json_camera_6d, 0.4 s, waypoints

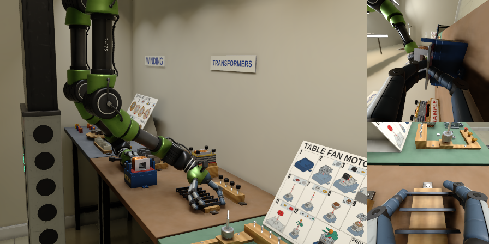R 94 282 1249, 34 72 -60, -87 -1 -50, 81, tips 0 -50 146, 12 39 147, -12 57 146. L -211 179 1564, 43 6 -90, 4 100 8, 0, tips 0 8 144, 12 -7 146, -12 -7 146. Base. Camera 1340, 2 -98 -17
{"right": {"position": [0.094, 0.282, 1.249], "rotation": [0.369, -0.690, -0.623, -0.867, -0.013, -0.498], "gripper": 0.081, "thumb": [0.000, -0.050, 0.146], "index": [0.012, 0.039, 0.147], "middle": [-0.012, 0.057, 0.146]}, "left": {"position": [-0.211, 0.179, 1.564], "rotation": [-0.900, 0.067, -0.430, 0.035, 0.996, 0.080], "gripper": 0.000, "thumb": [0.000, 0.008, 0.144], "index": [0.012, -0.007, 0.146], "middle": [-0.012, -0.007, 0.146]}, "base": [0.000, 0.000, 0.000]}

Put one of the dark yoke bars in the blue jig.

{"right": {"position": [0.080, 0.240, 1.256], "rotation": [0.396, -0.635, -0.664, -0.862, -0.007, -0.508], "gripper": 0.067, "thumb": [0.000, -0.047, 0.146], "index": [0.012, 0.043, 0.147], "middle": [-0.012, 0.043, 0.147]}, "left": {"position": [-0.207, 0.184, 1.557], "rotation": [-0.900, 0.068, -0.430, 0.036, 0.996, 0.082], "gripper": 0.000, "thumb": [0.000, -0.018, 0.128], "index": [0.012, 0.019, 0.130], "middle": [-0.012, 0.020, 0.129]}, "base": [0.000, 0.000, 0.000]}
